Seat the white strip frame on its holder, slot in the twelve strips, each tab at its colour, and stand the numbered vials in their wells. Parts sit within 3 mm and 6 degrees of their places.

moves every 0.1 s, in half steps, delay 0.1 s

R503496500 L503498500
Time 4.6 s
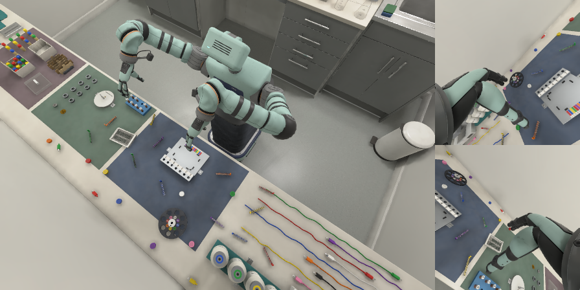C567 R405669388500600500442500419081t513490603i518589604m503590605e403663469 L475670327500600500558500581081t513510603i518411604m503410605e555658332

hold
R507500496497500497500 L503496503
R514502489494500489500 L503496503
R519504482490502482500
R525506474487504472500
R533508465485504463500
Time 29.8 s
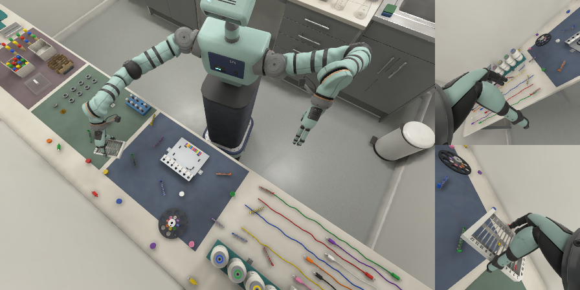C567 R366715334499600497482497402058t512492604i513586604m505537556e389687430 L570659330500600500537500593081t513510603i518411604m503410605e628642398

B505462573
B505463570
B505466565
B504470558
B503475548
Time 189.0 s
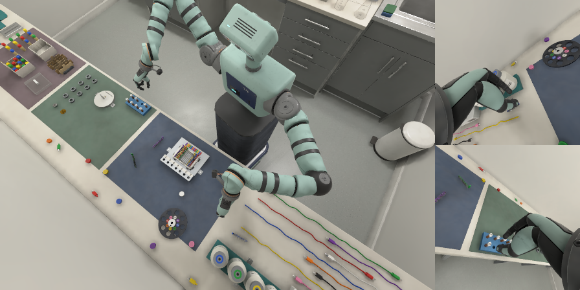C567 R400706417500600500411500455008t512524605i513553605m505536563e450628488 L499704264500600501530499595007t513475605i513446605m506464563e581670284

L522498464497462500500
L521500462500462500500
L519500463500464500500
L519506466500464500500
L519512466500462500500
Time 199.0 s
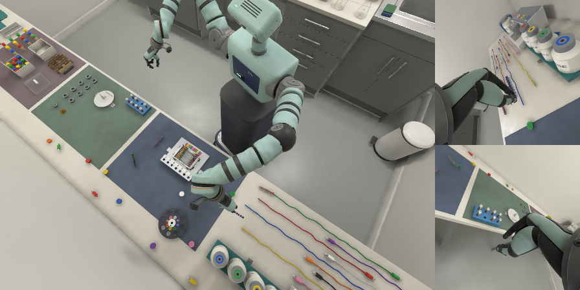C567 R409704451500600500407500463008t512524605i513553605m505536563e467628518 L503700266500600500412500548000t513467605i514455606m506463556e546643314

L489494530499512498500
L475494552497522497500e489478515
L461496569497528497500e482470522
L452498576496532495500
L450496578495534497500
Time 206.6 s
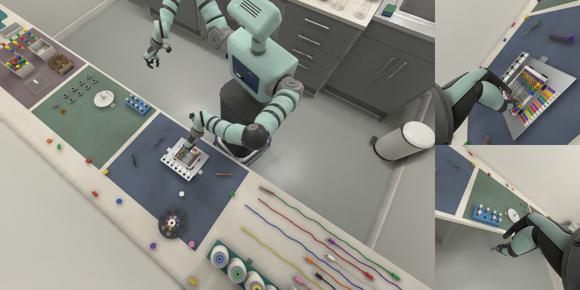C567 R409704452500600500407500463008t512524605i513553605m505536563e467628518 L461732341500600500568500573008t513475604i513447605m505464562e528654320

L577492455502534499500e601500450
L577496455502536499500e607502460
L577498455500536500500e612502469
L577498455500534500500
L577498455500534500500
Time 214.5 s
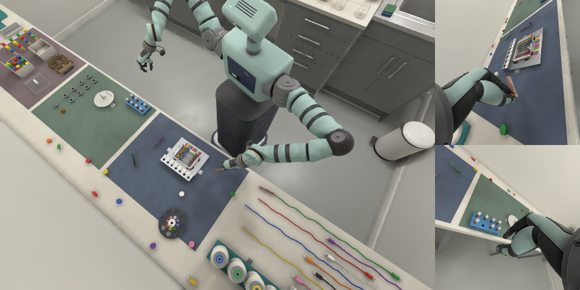C567 R398703443499600500410500456008t512524605i513553605m505536563e449629513 L505730314496600500598504517000t512466605i514454606m505463556e593653315

B537461548
L507498499500498500500 B532466542
B524475532
B514485520
hold
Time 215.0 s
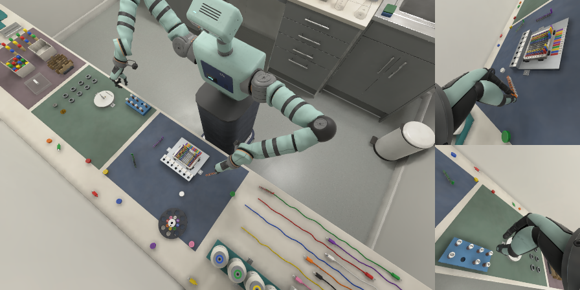C567 R369704419501600500419501442008t512524605i513553605m505536563e411628498 L497730311498600499594503534000t512466605i514454606m505463556e587653327

hold
L507496502
Lt502492498i501509497m500500499
hold
hold
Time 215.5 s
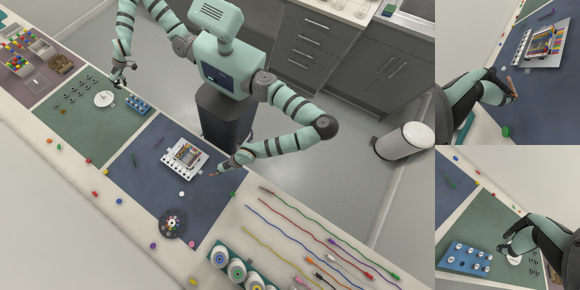C567 R370703418500600500420500440008t512524605i513553605m505536563e408628496 L499730311497600499593504535000t513466605i514454606m505463556e586653327

hold
hold
hold
hold
L491492508498496501500
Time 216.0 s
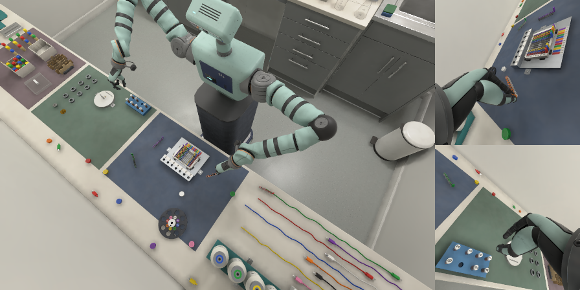C567 R369703418500600500420500440008t512524605i513553605m505536563e408628496 L498730310497600499593503535000t513466605i513454606m505463555e586653327

L478490518500490503500
L461490535498482504500
L444492549498476507500
L433494558496472508500
L429494561495470509500
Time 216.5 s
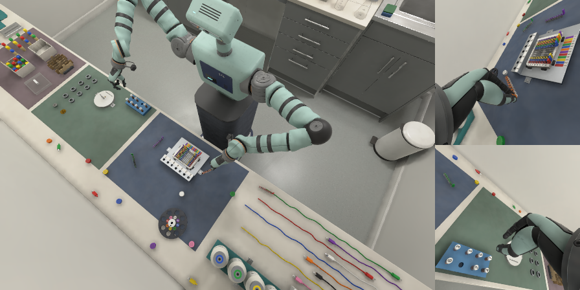C567 R369704418500600500420500440008t512524605i513553605m505536563e408628496 L490729317494600497588506547000t513466605i513454606m505463555e579654323

L424496562495468512500e379516457
L427498563496468511500
L427498563495468509500
L429504561492468509500
L433520558491468508500
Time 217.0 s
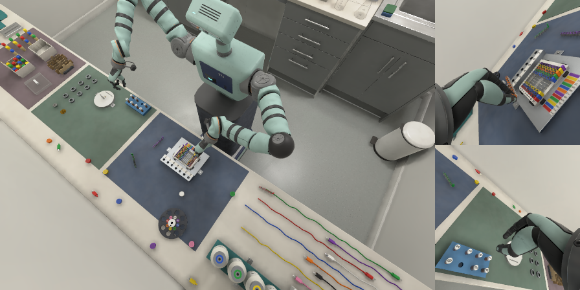C567 R369704417500600500420500440008t512524605i513553605m505536563e409628496 L469729334487599490570516570000t513466605i513454606m505463555e545658314

L443536550492470506500e355532529
L466542534494478505500
L487540516495486504500
L500524503498492504500
L504506499
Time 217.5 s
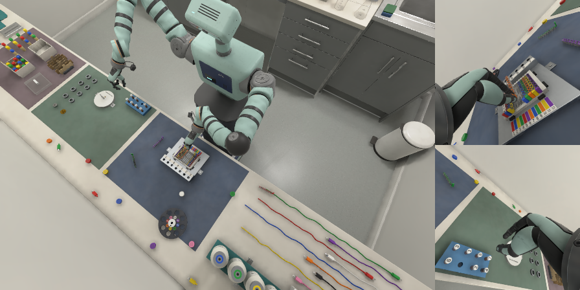C567 R369704418500600500420500440008t512524605i513553605m505536563e409628496 L456738345486597481550524583000t513466605i513454606m505463555e513667319

hold
L501498502
hold
hold
hold
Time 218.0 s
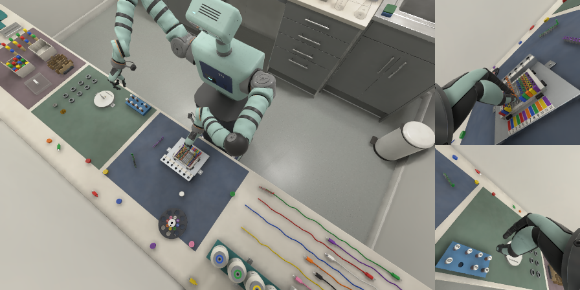C567 R369704418500600500420500440008t512524605i513553605m505536563e409628496 L456739345485597480549525584000t513466605i513454606m505463555e513669320

hold
L504498499
L506498498
hold
hold
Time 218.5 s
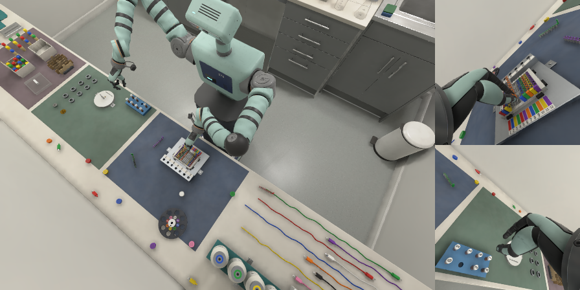C567 R369704418500600500420500440008t512524605i513553605m505536563e409628496 L456740344485597480549525584000t513466605i513454606m505463555e513669319

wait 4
L504498502499506498500
L505500503497512500500
L505506503496508501500
L503510503495502504500e502530499
L500512503494500505500e502538499
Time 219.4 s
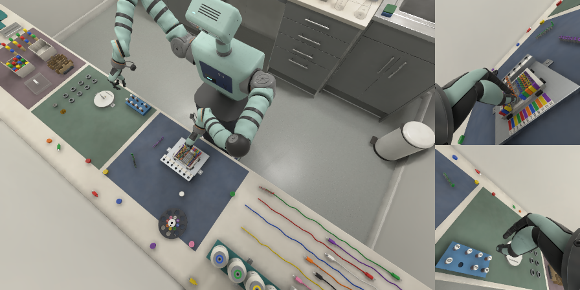C567 R369704418500600500420500440008t512524605i513553605m505536563e409628496 L457741345484597479554526580000t513466605i513454606m505463555e514670319

L498512504495500504500e500536500
L503510503e506532498
L507508502e510528497
L507504502502500499500e510520497
L507500505505500496500e510514497
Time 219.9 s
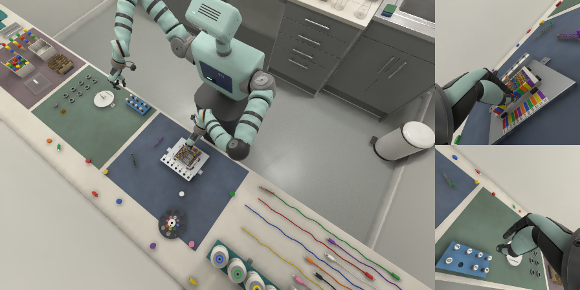C567 R369704418500600500420500440008t512524605i513553605m505536563e409628496 L456744345482596476553530579000t513466605i513454606m505463555e515679318

L503496503511500494500
L500496500515500490500
L499496496518500488500
L498496494520500486500
L498494494520500486500
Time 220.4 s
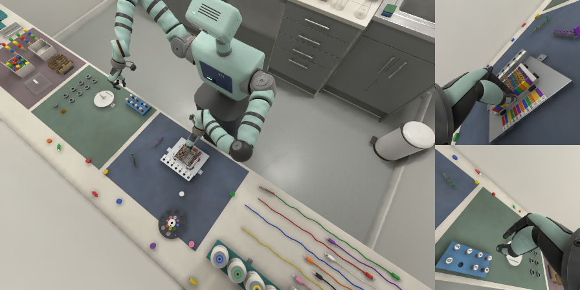C567 R369704418500600500420500440008t512524605i513553605m505536563e409628496 L456744346490599487555516582000t513466605i513454606m505463555e518678317

L498494494518500488500
L499496496
hold
hold
L503496500500500500500t500494498i501507498
Lt500498499i500502499
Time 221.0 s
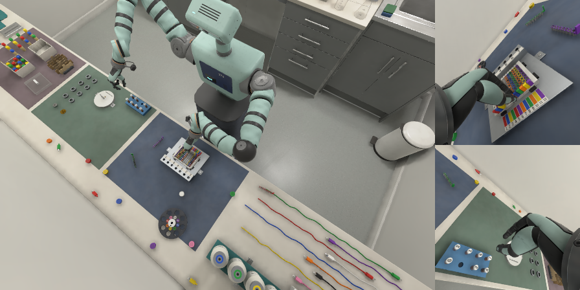C567 R369704418500600500420500440008t512524605i513553605m505536563e409628496 L456744345498600499556502583000t513466605i513454606m505463555e521676316

Lt500501500i500499500
Lt500501500
Lt501502500i500498500
Lt501503500i500498500
Lt500506500i499495500m500500501
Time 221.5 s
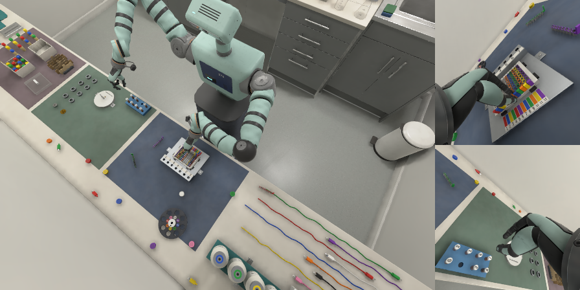C567 R369704418500600500420500440008t512524605i513553605m505536563e409628496 L456744345499600499556502583000t513468605i513452606m505463555e521676316

Lt500508499i499493499m500499503
Lt499505499i499495499
Lm500499503
L503494500i500499500m500500502
L503484500502500499500m500500502
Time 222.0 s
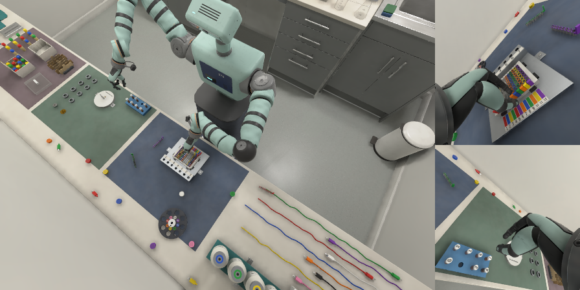C567 R369704418500600500420500440008t512524605i513553605m505536563e409628496 L456744345499600499556502583008t513475604i513446605m505462559e521676316

L500470503503500497500
L485450510502502499500m500500502
L464438519500504500500
L439452533500504500500
L416472543500504500500i500501500m500501501
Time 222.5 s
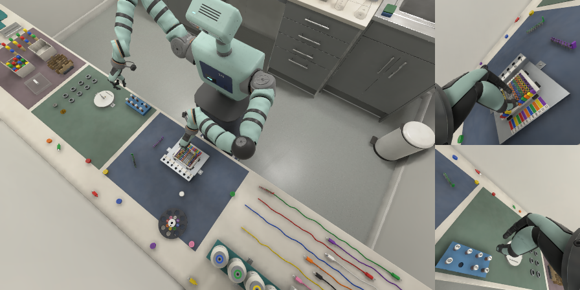C567 R369704418500600500420500440008t512524605i513553605m505536563e409628496 L452734347500600500557500582008t512475604i513446605m505463561e518669317

L407486548500504500500
L407496548500504500500
L410502548498504501500
L416506546500504503500
L434514536
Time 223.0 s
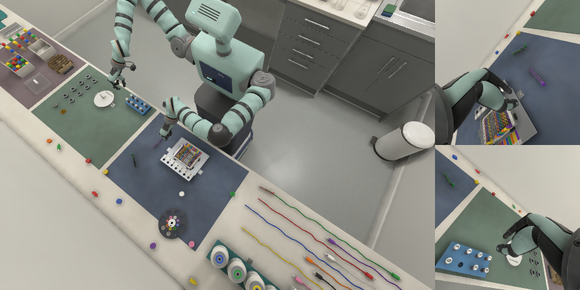C567 R369704418500600500420500441008t512524605i513553605m505536563e409628496 L426731360501600500560499580007t512475604i513447605m505464562e495669331

L455520524500502503500
L478516511
hold
L503500500
hold
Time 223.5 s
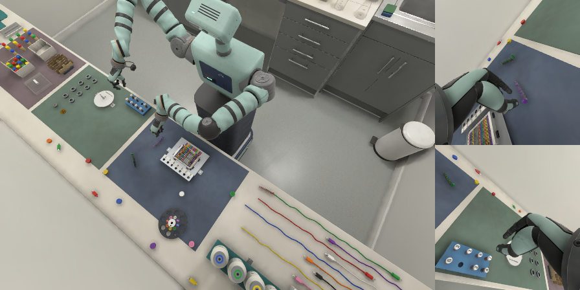C567 R369704418500600500420500440008t512524605i513553605m505536563e409628496 L415735366501600500561500579007t512475604i513447605m505464562e487674339

hold
L503496500500502500500
hold
hold
L503508500
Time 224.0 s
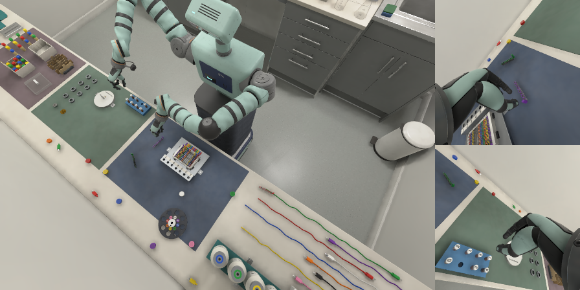C567 R369704418500600500420500440008t512524605i513553605m505536563e409628496 L415735366501600500562500579007t512475604i513447605m505464562e487674339

L503520500
L503534500
L503544500
L504538502
L504526502
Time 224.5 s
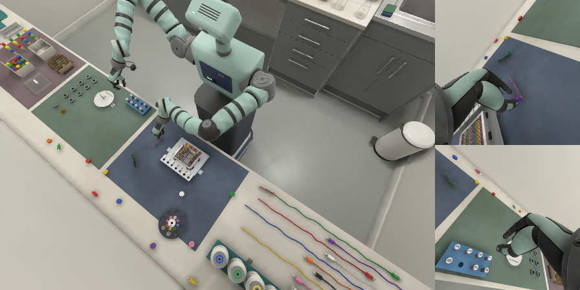C567 R369704418500600500420500440008t512524605i513553605m505536563e409628496 L415743365501600500562500579007t512475604i513447605m505464562e487679340

L503512500
L503504500
hold
hold
hold
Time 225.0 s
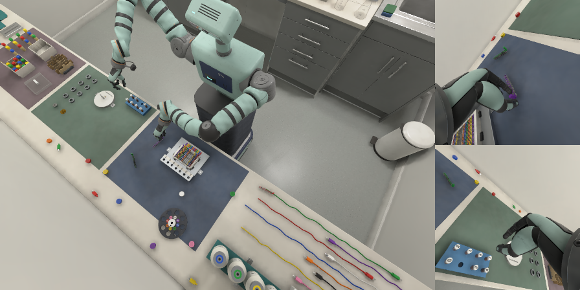C567 R369704418500600500420500440008t512524605i513553605m505536563e409628496 L415748366500600500562500579007t512475604i513447605m505464562e487682340

Lt500495500i500505500
hold
Li500505500
Lt500496500i501506500
Lt500496500i501505500
Lt500496500i501506499
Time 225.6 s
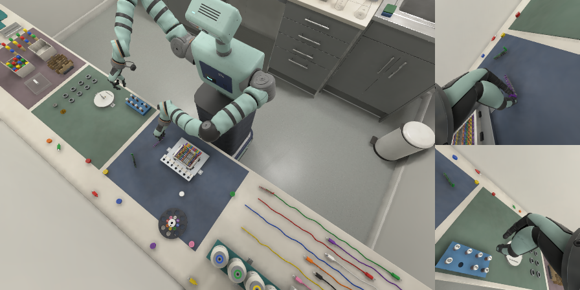C567 R369704418500600500420500440008t512524605i513553605m505536563e409628496 L415748366500600500562500579000t513469604i513453606m505464562e487682340

Lt500498500i500503499
Lt501496498i501505498m500500499
Lt501494498i501506498m500500497
hold
Lm500500497
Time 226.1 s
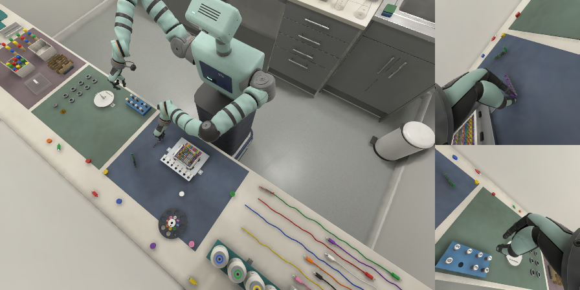C567 R369704418500600500420500440008t512524605i513553605m505536563e409628496 L415748366500600500562500579000t513468604i514455605m505463560e487682340

L503496500i501506498m500500497
L503492500
L503484500
L503472500
L503458500m500500499
L503456500
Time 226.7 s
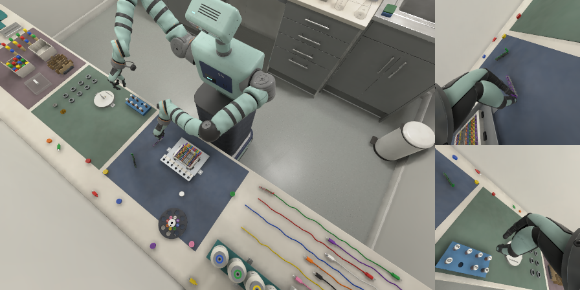C567 R369704418500600500420500440008t512524605i513553605m505536563e409628496 L415745366500600500562500579000t513468604i514456606m505463557e487680340

L504466502500502500500
L503478500
L503490500
hold
hold
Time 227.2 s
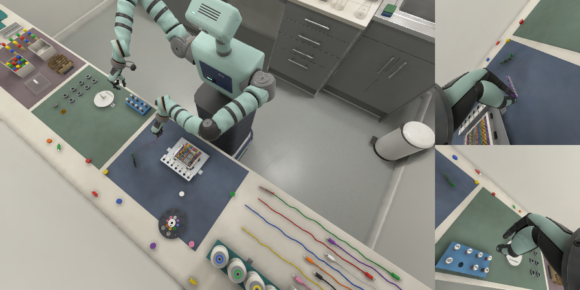C567 R369704418500600500420500440008t512524605i513553605m505536563e409628496 L415737366500600500562500578000t513468604i514456606m505463556e488675339

L507482499498498501500
L516466494497496503500
L543458480494496505500
L572458464494494508500
L590472454492494506500
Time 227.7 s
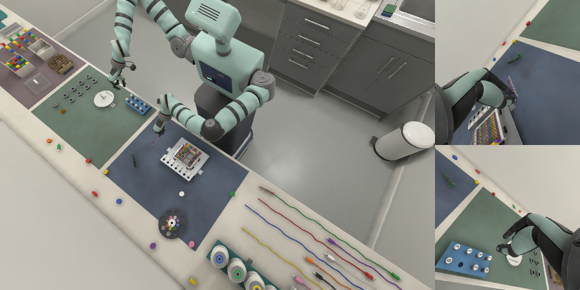C567 R369704418500600500420500440008t512524605i513553605m505536563e409628496 L421731362497600497560504580000t513468604i514456606m505463556e491671336

L599488450491494505500
L600496448491492505500
L600502451492492506500
L595518452491492505500
L586532457491492505500
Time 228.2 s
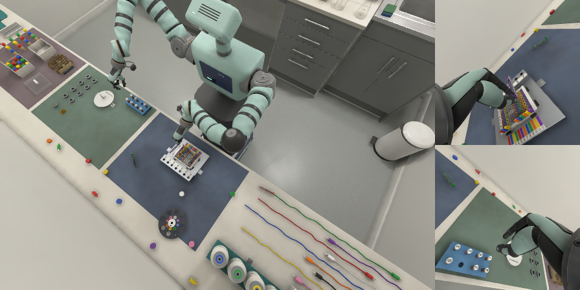C567 R369704418500600500420500440008t512524605i513553605m505536563e409628496 L447729348490599489554515583000t513468604i514456606m505463556e510664322

L560546472493494504500
L531550487496496501500
L512532495
L504510499
hold
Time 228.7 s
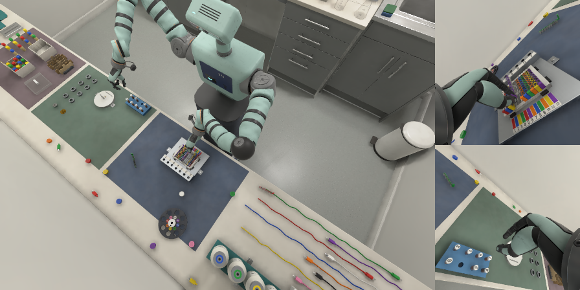C567 R369704418500600500420500440008t512524605i513553605m505536563e409628496 L458740342488598484551519584000t513468604i514456606m505463556e519671317

hold
L503498500498500501500
hold
hold
L501496502
hold
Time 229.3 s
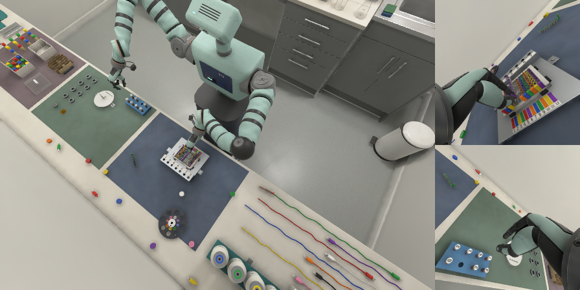C567 R369704418500600500420500440008t512524605i513553605m505536563e409628496 L458740342488598484551520584000t513468604i514456606m505463556e518671317

hold
hold
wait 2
L505500503497500503500
L507502505494500505500
L504506505492500506500
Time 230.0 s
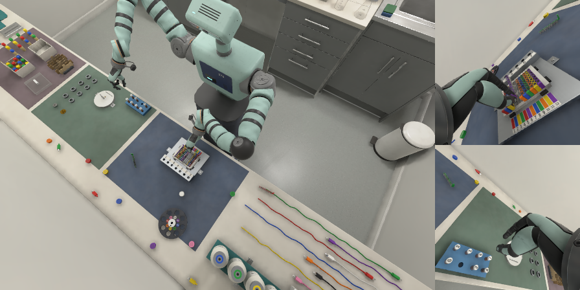C567 R369704418500600500420500440008t512524605i513553605m505536563e409628496 L458740343487598483550521584000t513468604i514456606m505463556e518672317

L503510503492500506500e498530501
L501510504494500505500e501538502
L499512506e500532500
L503512503498500501500e504532499
L506508501e512528498
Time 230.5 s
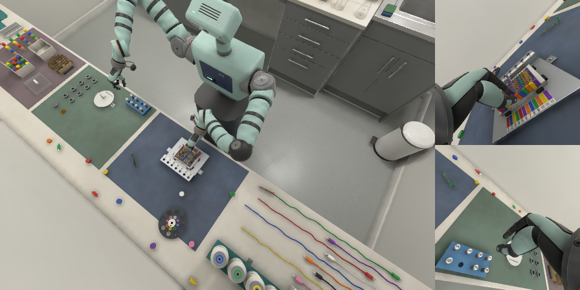C567 R369704418500600500420500440008t512524605i513553605m505536563e408628496 L458743344483596478549528582000t513468604i514456606m505463556e517679318

L507502502502500499500e512520498
L507500505506500498500e512514498
L503498503511500494500e510502497
L500496500515500490500
L499496496518500488500
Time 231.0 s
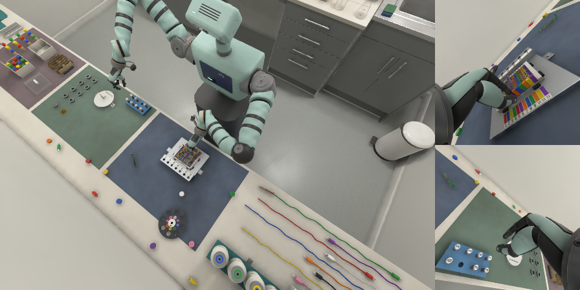C567 R369704418500600500420500440008t512524605i513553605m505536563e409628496 L458745344486597481550523583000t513468604i514456606m505463556e520683317

L498496494520500486500
L498496494520500486500
L498496494518500488500
hold
L502496499
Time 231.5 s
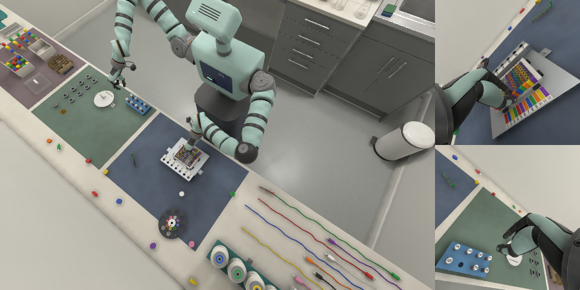C567 R369704418500600500420500440008t512524605i513553605m505536563e408628496 L457745343499600499551502586000t513468604i514456606m505463556e523680315

L503496500500500500500
hold
hold
Lt501494498i500505498
Lt501497499i500502499
L503496500t500501500i501500500
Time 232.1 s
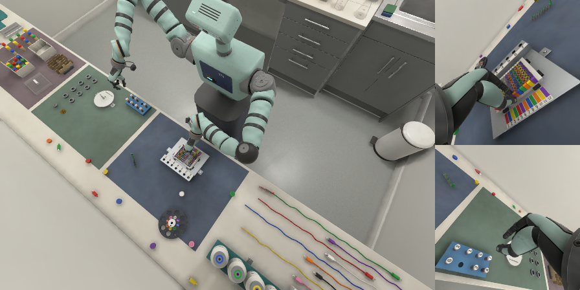C567 R369704418500600500420500440008t512524605i513553605m505536563e408628496 L457745343500600500551500586000t513468604i514456605m505463556e523679315

Li500499500
Lt500502500i500498500
Lt500502500
Lt500503500i500497500
Lt500505500i499493500m500500502
